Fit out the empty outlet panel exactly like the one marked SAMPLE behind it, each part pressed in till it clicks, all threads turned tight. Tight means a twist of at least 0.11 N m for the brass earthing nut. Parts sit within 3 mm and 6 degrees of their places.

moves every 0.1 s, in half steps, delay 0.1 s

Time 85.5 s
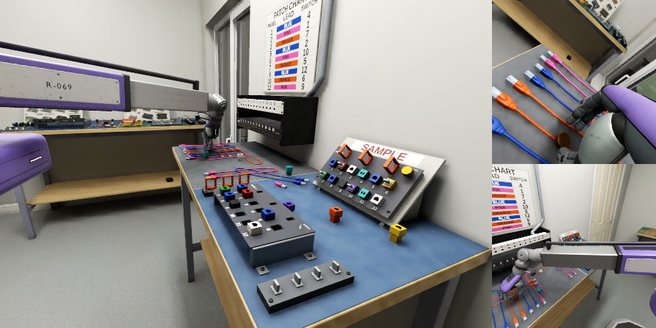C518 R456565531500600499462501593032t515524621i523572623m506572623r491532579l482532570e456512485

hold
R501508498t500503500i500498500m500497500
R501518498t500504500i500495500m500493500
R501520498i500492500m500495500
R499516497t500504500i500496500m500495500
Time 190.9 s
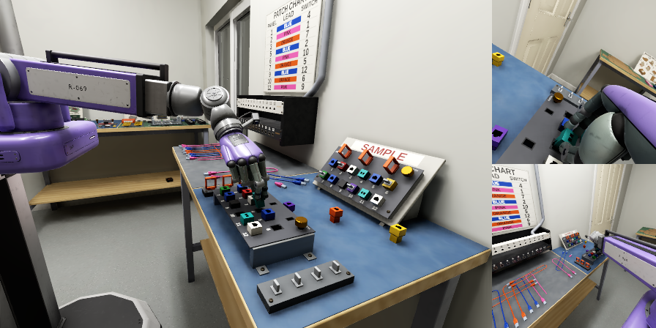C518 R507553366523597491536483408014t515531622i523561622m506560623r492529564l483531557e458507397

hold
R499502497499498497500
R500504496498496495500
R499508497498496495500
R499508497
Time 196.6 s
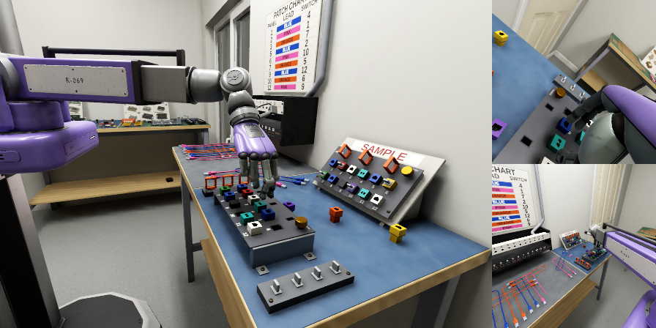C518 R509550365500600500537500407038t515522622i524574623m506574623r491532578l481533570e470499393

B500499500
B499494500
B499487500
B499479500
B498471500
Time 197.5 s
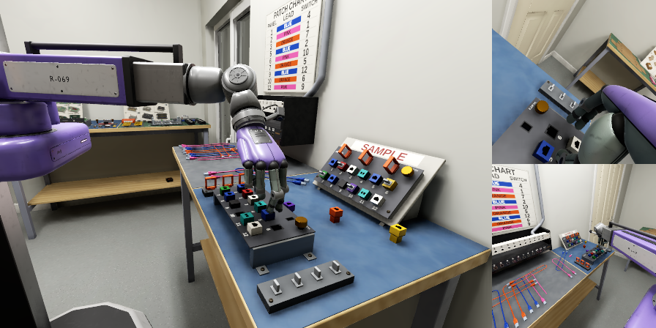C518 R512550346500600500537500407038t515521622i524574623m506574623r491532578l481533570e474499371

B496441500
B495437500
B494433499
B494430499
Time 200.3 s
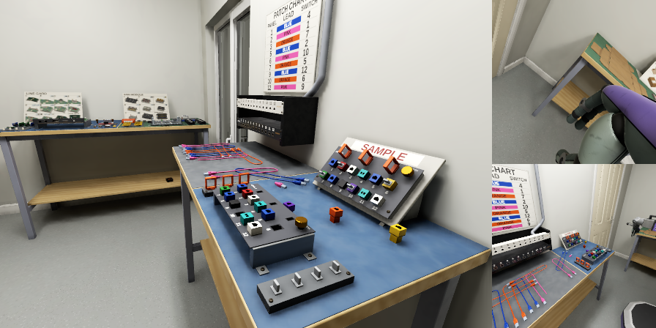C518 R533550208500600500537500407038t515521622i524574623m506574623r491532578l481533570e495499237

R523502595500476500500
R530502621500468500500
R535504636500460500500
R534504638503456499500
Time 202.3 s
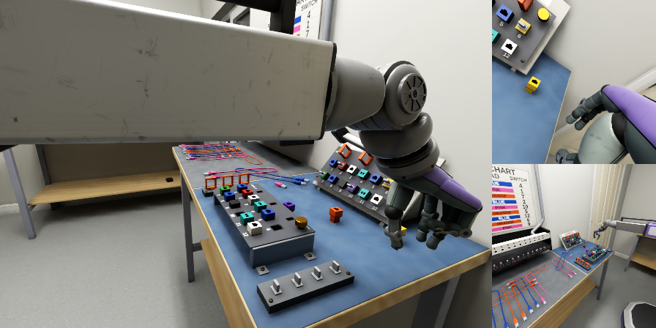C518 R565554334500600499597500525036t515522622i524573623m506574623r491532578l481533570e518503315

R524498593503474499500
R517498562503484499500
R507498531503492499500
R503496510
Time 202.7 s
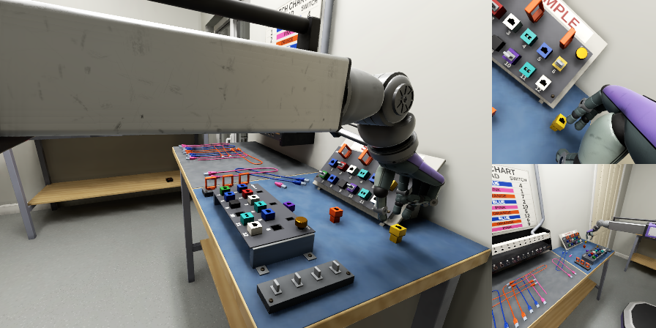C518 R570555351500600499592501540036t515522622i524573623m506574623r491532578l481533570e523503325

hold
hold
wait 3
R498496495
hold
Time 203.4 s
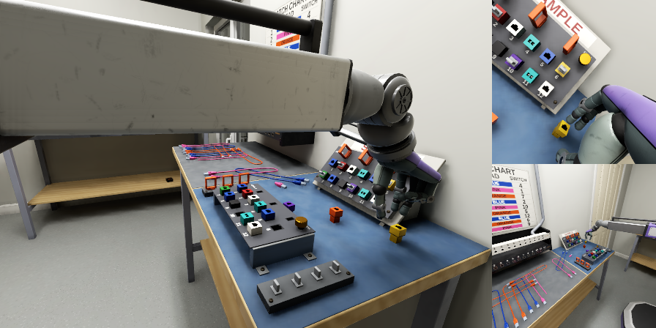C518 R570555351500600500592500540036t515522622i524573623m506574623r491532578l481533570e523503325

hold
hold
R517512505
R534524511
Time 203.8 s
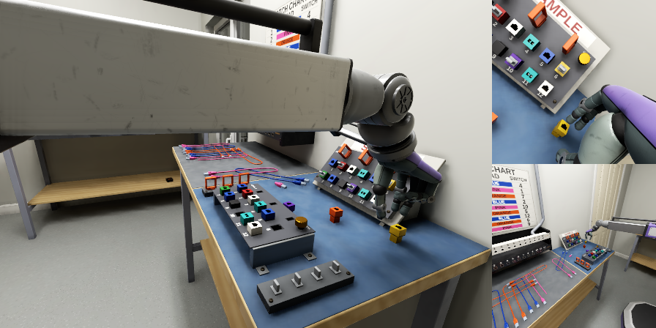C518 R571555351500600500592500540036t515522622i524573623m506574623r491532578l481533570e524504325

R542532514
R534526513
R519516507
hold
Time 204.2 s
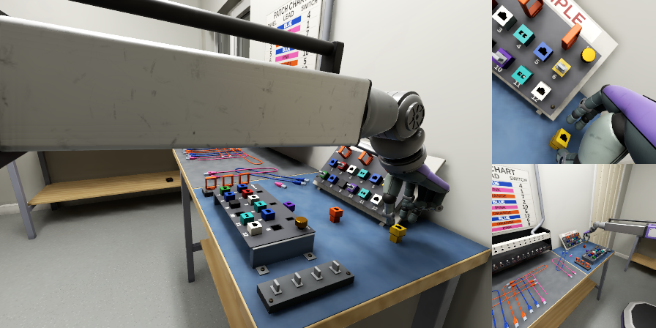C518 R578561354500600500592500540036t515522622i524573623m506574623r491532578l481533570e531508328

hold
R499496497
hold
R501502498t500503500i500496500m500496500
R499512497t500504500i500494500m500494500
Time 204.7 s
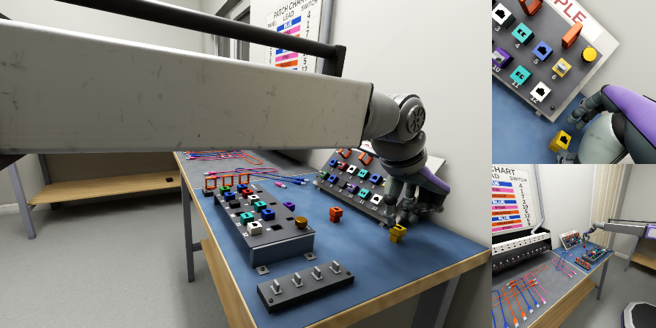C518 R578561354500600500592500540036t515522622i524573623m506573623r491532578l481533570e531509328

R499520497t500504500i500494500
R498520499t500504500i500494500m500494500
R498512499t500504501i500494500m500494500
Rt500504500i500494499m500494500
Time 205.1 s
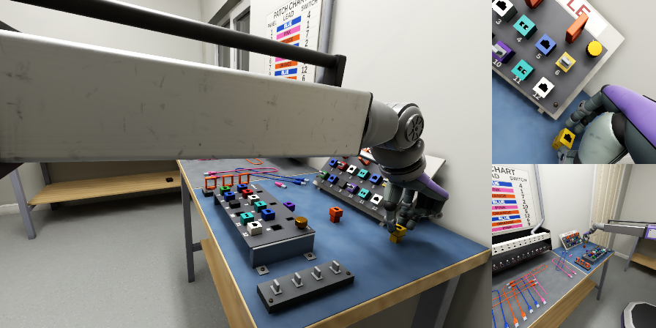C518 R578565354500600500592500540024t515527622i524566623m506566623r491532578l481533570e532512329

R499500497t500504500i500494499m500494500
Rt500501500i499500500m500494500
Rt500506498i499499500m500498499l501500500
Rt501513496i499496499m500496497r501499496l501499498
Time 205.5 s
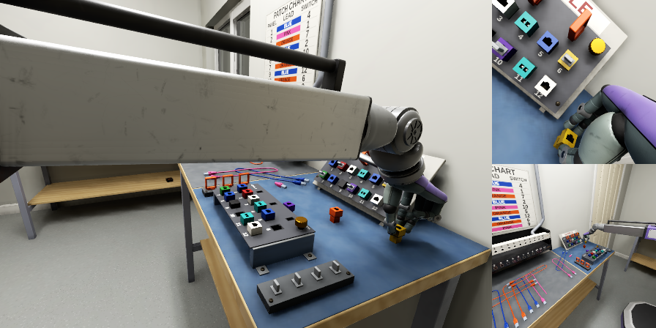C518 R578565354500600500592500540019t515528623i524562623m506561624r491532578l481533570e532512329

R499488497t501519493i499492498m500492495l502499496
R497466497i499491498m499490496r500499496
R497442497501500498500t501518494i499491498m499490496r500499496l502500496
R493426497500500496500r500499496l502500496
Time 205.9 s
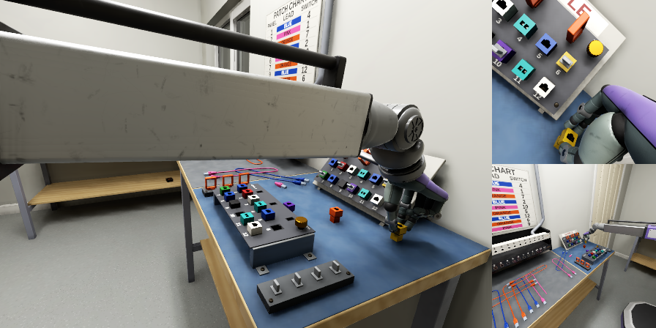C518 R578562354500600500592500540016t515531622i523562623m506562623r492531575l483531566e531508328

R472418495498500493500r500499496
R434420494497500492500t502518494r500499496l501499496
R397436490495502490500
R371464488496502488500r500499496l500499496
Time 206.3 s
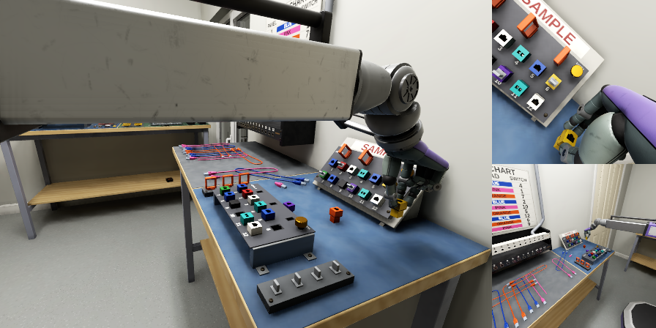C518 R570547354505600499592496540015t515530622i524560622m506561623r492529571l484531561e518497328

R361488487494502487500r500499496
R358500485494500489500
R355500486494500489500r500500496l500501499
R357500487494500489500
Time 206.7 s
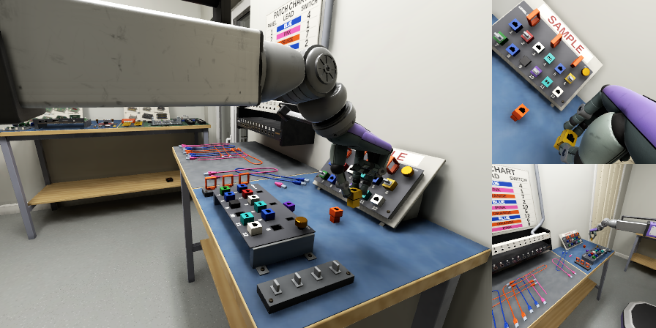C518 R544544351514599495591489539016t515530622i524560622m506561623r492528567l483530558e489497325

R363508487495502490500
R376522488495502490500r500500497l501500500
R405536491497500492500
R442544495497500497500
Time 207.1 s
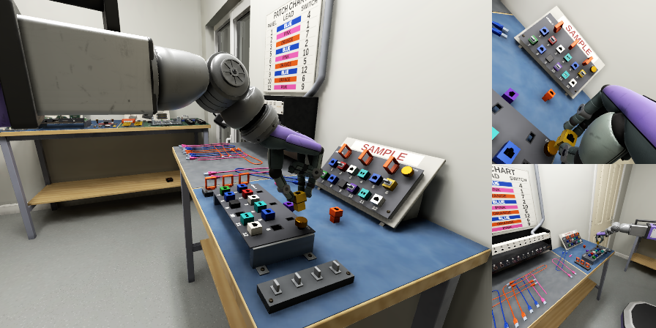C518 R519547349522597492591483539016t515530622i524560622m506561623r492529565l483531557e463502323

R475536497498500499500
hold
hold
R501500498
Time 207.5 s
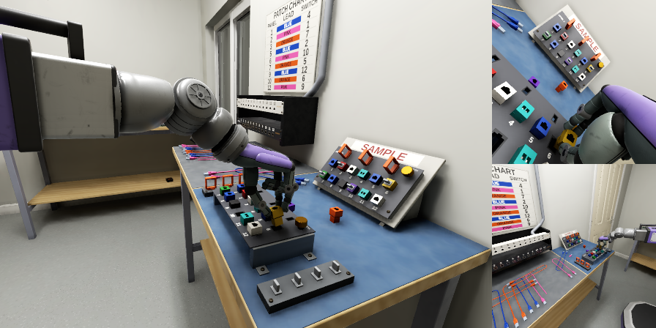C518 R514553349523597491590482539016t515530622i524560622m506561623r492529564l483531556e460506323

hold
hold
hold
hold
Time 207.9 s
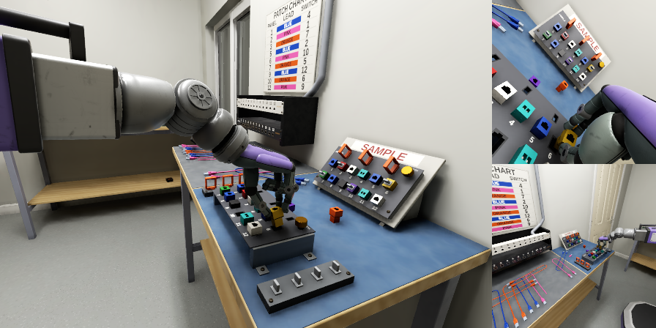C518 R515553349522597491590483539016t515530622i524561622m506561623r492529564l483531556e461506323

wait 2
R501502498504502500500
R503504499507502498500
R503506499
R500506500
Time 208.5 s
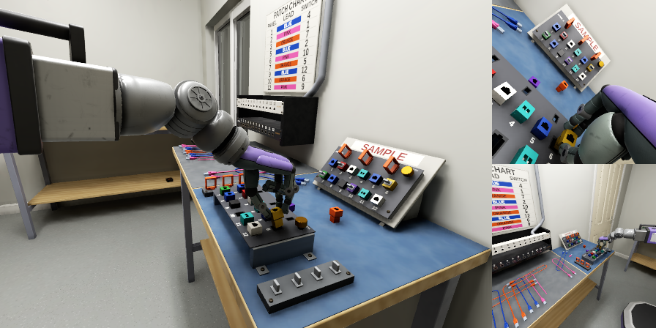C518 R515554349523597493591481538016t515530622i524561622m506561623r492529564l483531556e461507322

R497504501
R496500505
R493498502t503519493l500500501
R493500497501500503500
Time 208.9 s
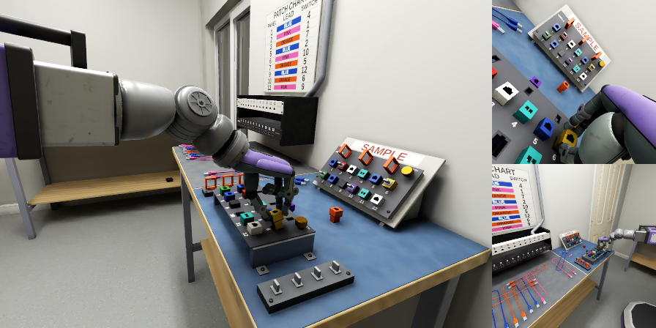C518 R515555350523597493591481538016t515530622i524561622m506561623r492529564l483531556e460508323

R498502493506500513500
R510504491511502526500
R516506491513500533500
R517506489513500533500
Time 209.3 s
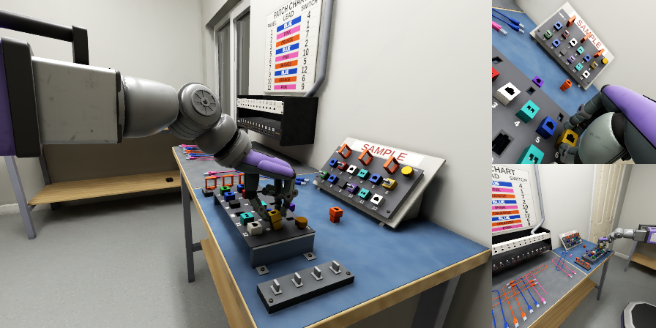C518 R515556349512599498593489536016t515530622i524561623m506561623r492529564l483531556e466506320

R512502492509500521500
R506498496505500508500
hold
hold
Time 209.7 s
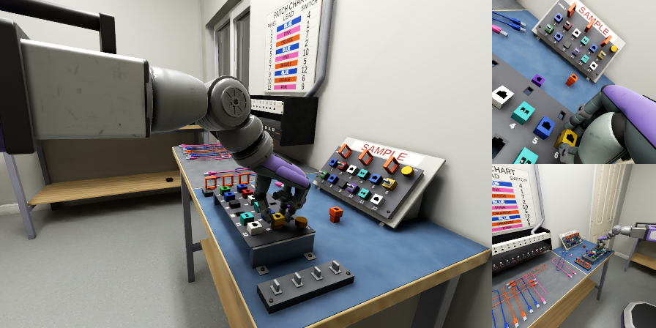C518 R516557349500600503593499537016t515530622i524561623m506561623r492529564l483531556e471505319

R499506497t502514495i499494498m500494497
R499512497t501505499i500498500m500498500r500500499
Rt500499500i499500500m500501500r500500501l500500501
R501504498i500501500r499500500l500500499
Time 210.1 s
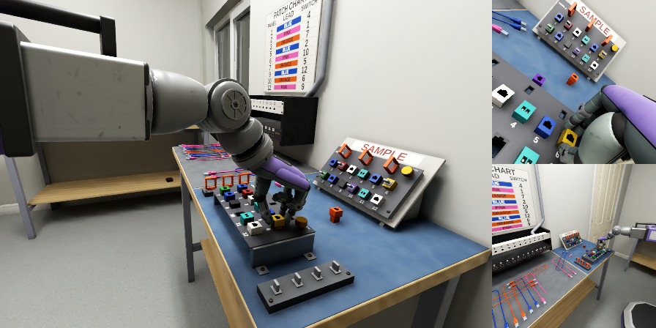C518 R516558349500600503593499537017t516529622i524561623m506562623r492529564l483531556e471506319

Rm500501499r500500499l500500499
R499496497t500499500i500501500r500500499l501500500
R497484497497498501500t500497500i500503500m500503500l500500501
R497472497494496500500t500495499i500507500m500506500r500500503l500500502
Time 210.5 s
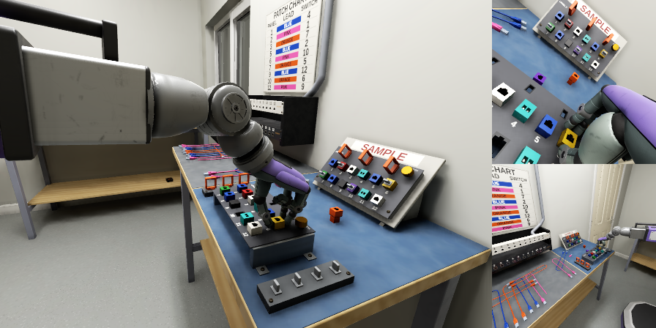C518 R516558349500600503593499537021t515527622i524563623m506563622r492528564l483531556e471506319

R499474497t500497499i500506500r499501506l500500509
R499486497t500500499l500500506
Rt500502500r499502509l500501509
Rl500501505
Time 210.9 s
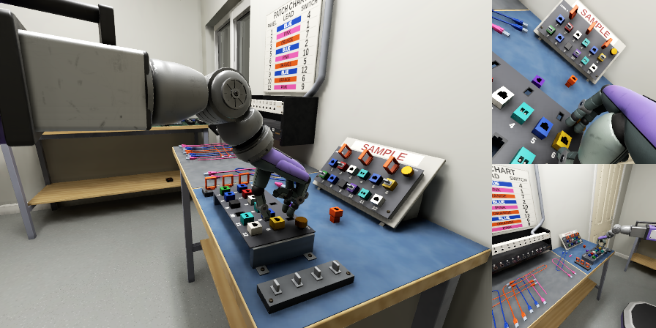C518 R516555348500600500592500538029t515524621i523569623m506569622r492529570l482531562e471503319

Rr500502506l500501505
R499500497t500502500i500497500m500497500l500501505
Rt500504500i500495500m500496500l500501504
R497502497m500496500r500500501
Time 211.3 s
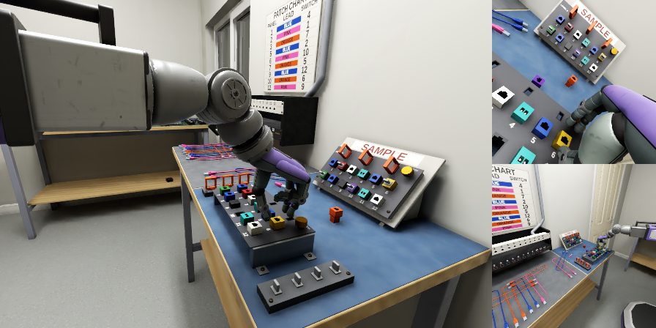C518 R516555348500600500592500538026t515526622i523568623m506567623r492531577l482532569e471503319

Rt500504500i500495499m500496500
Rt500503500i500495499m500496500
Rt499503500m500496500
R501500498t499503500i500499500m500496500
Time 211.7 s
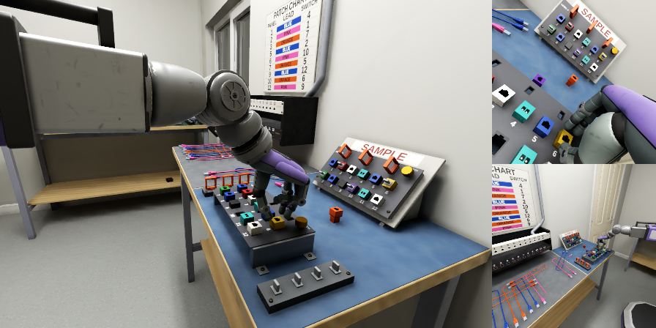C518 R516555348500600500592500538016t516531622i524561622m506562623r492532578l482532570e471503319

Rt500504500m500496500
R499500497t500504500i500500501m500496500
R499500497t500504500i500499500m500496500
R499504497t500504500m500496500
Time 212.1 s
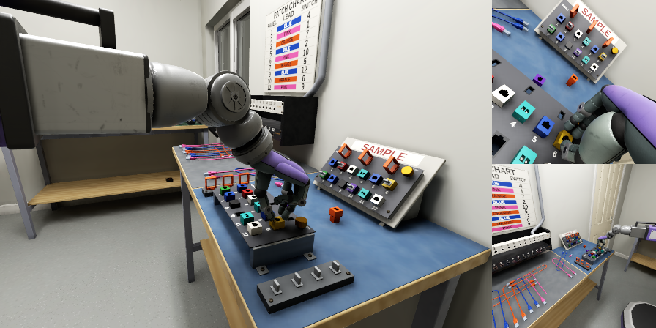C518 R516556348500600500592500538009t515535622i524561622m506557623r492532578l482532570e471504319

R499510497t500504500i500498499m500496500
R499516497t500499500i500499500m500496500
R499522497m500496500
R499524497
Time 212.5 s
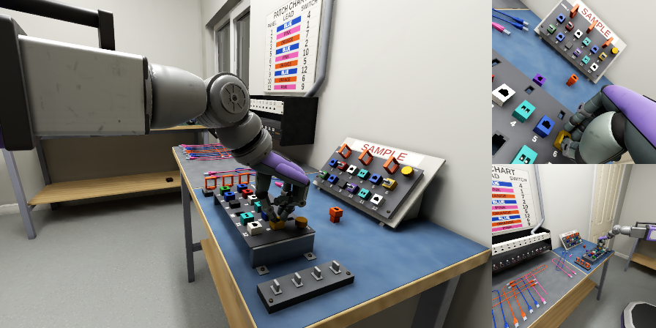C518 R516556348501600500592499538006t515536622i524559622m506554623r492532578l482532570e471505320

R497524497i500499500
Ri500496499
Ri500496499
Ri500496499
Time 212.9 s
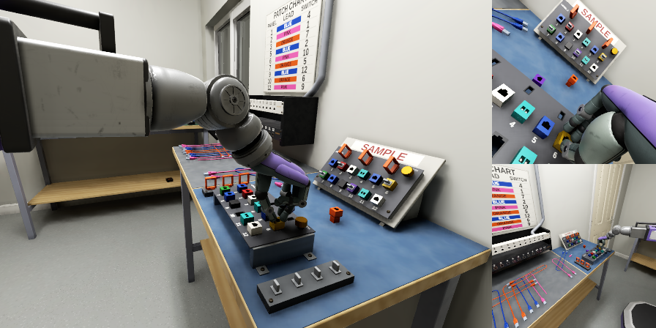C518 R516556349502600500592498538005t515535622i524556621m506553622r492532578l482532570e471505320

R495520496i500504501m500508501
R495504496t500497501i500508502m500513501
R498486499500498504500t500492500i500511501m500518500
R506472513501480503500t500485501i500511501m499522501
